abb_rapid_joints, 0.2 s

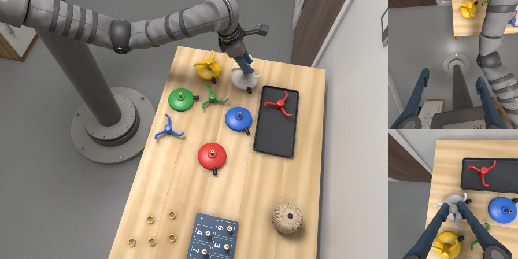R joints 47 -13 11 75 127 119 129, 726 -185 84, 40 6 -91, 9 -100 -3, 22. L joints 114 18 -83 115 -100 113 -140, 340 -4 327, 0 0 -100, -37 -93 0, 124. Camera 618 -812 874, -6 43 -90, 100 7 -3
T_ROB_R: MoveAbsJ [47.0,-12.7,11.1,74.8,127.3,118.5,129.0], vmax, fine, tool0;
T_ROB_R: g_MoveTo 22.1;
T_ROB_L: MoveAbsJ [114.5,18.5,-83.4,115.3,-100.0,113.1,-140.0], vmax, fine, tool0;
T_ROB_L: g_MoveTo 124.0;

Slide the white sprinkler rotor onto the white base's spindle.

T_ROB_R: MoveAbsJ [46.5,-13.0,11.7,74.5,127.8,117.0,129.6], vmax, fine, tool0;
T_ROB_R: g_MoveTo 12.2;
